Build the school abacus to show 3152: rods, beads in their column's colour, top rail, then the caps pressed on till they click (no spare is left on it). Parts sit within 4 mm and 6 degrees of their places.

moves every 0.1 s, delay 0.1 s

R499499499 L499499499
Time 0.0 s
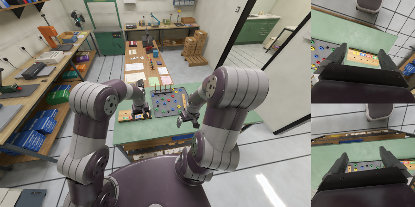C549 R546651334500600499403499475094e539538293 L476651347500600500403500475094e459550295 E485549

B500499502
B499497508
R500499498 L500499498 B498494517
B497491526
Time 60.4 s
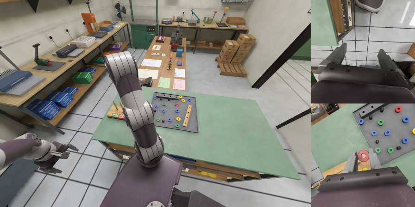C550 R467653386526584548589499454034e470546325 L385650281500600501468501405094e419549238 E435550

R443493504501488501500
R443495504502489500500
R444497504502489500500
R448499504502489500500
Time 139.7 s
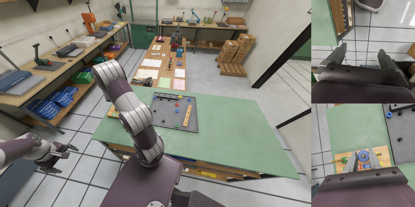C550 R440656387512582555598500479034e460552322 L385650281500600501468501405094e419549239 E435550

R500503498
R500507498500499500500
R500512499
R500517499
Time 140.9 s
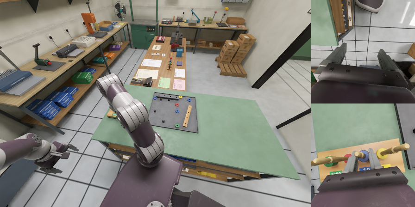C550 R441684386512583555598499480034e452571332 L385651281500600501468501405094e419549239 E435550

hold
hold
hold
R501499499500500500510
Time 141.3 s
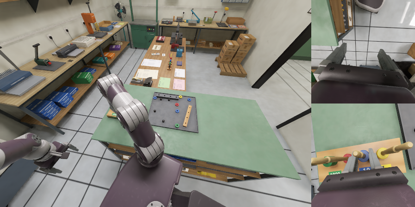C550 R440684386512582555598499480034e451572333 L385650281500600501468501405094e419549239 E435550

R501499498500500500509
hold
hold
R500497498
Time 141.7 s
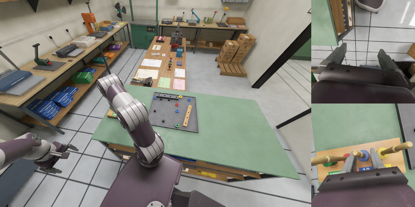C550 R441684386512583555598499480043e451572333 L385650281500600501468501405094e419549239 E435550

R499491494
R498484487
R500477478
R505474471500501500505
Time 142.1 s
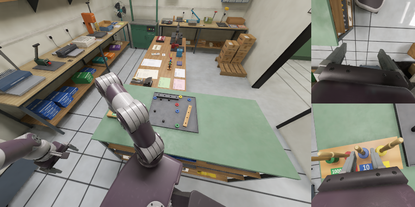C550 R440680383512582555598500480043e452569330 L385650281500600501468501405094e419549238 E435550

R518481465499502500500
R532491463499504500506
R543499470499506500500
R550503480499508500500
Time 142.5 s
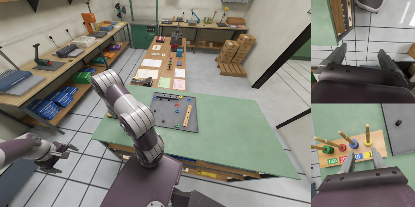C550 R449673369513583555597500477050e456560322 L385650281500600501468501405094e419549239 E435550

R555506492498509500500
R557506501498510500500
R557506507499511500500
R556505511500511500500
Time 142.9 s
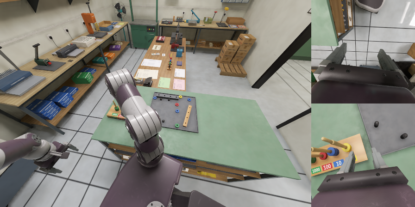C550 R471675367519584551593500464050e467559322 L385650281500600501468501405094e419549239 E435550

R555505513500512499500
R555505515500512499500
R554505516500512499500
R554505516500511499500
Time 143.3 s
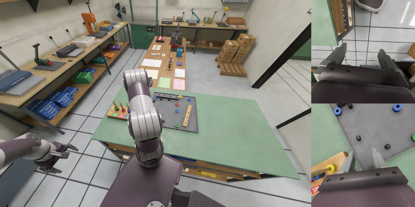C550 R493678373527585546586500450050e480561328 L385650281500600501468501405094e419549239 E435550

R555504516501511499500
R555504516501511498500
R555504515501512498500
R554504515501512498500
